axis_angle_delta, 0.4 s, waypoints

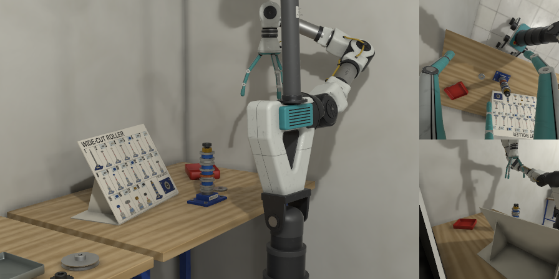R 320 -311 390, 0 0 -100, 0 100 0, 175, tips 0 -96 200, 83 48 200, -83 48 200. Base. Camera -1041 1406 606, 69 -71 -17, -72 -70 0

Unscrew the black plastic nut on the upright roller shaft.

position: -0.2 -2.0 -1.0; rotation: 0.92 -0.32 -0.20 13.0
base: 0.0 0.0 0.0
